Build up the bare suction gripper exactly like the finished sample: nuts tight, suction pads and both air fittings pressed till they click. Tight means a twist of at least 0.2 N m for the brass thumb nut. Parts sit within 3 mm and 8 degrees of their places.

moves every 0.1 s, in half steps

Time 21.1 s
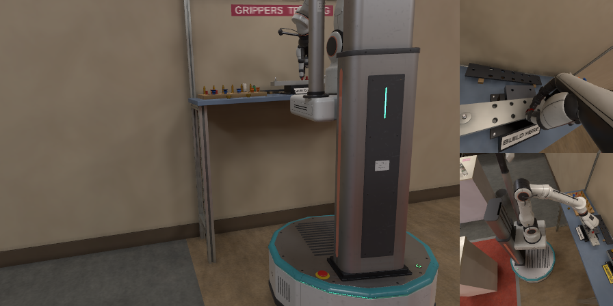C512 R596495699499600501543499590000t531553678i531580676m508557591r486553583l470553578e609383577

R501510498
hold
hold
hold
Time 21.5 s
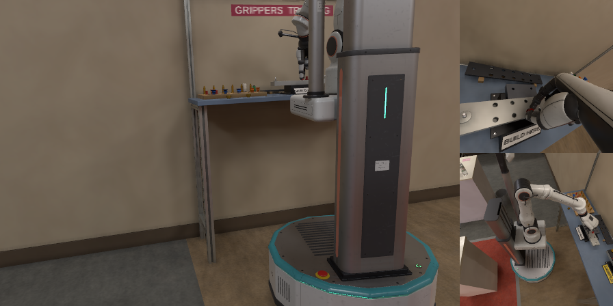C512 R596496699499600501543499590000t531553678i531580676m508557591r486553583l470553578e609383578

R502500501t505486499i499507500
Rt508489498
Rt510490497i498508500
R501498498t502491500i500507500
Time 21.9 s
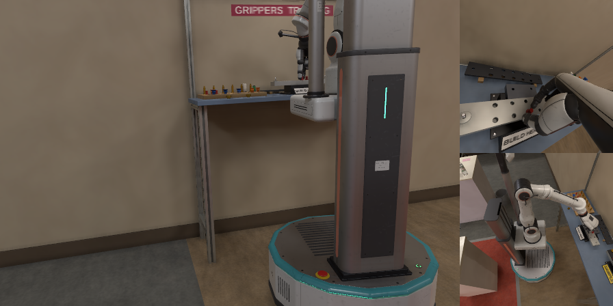C512 R596496699499600501543499590007t539543676i530587676m508557591r486553583l470553578e609383578

Rt494498501i500504501
Rt491501502i501501501
Rt493504501i500498501
Ri500498501
